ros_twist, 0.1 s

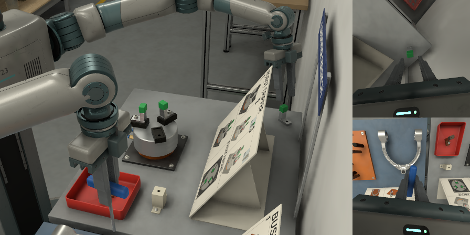R 661 -226 274, 0 1 -100, -14 99 1, 17. L 740 572 104, 25 -11 -96, 38 92 -1, 44. Base. Camera 1091 -638 877, -45 68 -58, 84 55 0

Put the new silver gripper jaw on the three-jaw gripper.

right_twist: {linear: {x: -0.005, y: 0.001, z: 0.003}, angular: {x: 0.00, y: 0.00, z: 0.00}}
right_gripper: {position: 0.000}
left_twist: {linear: {x: 0.000, y: 0.000, z: 0.000}, angular: {x: 0.00, y: 0.00, z: 0.00}}
left_gripper: {position: 0.044}
cmd_vel: {linear: {x: 0.000, y: 0.000}, angular: {z: 0.00}}
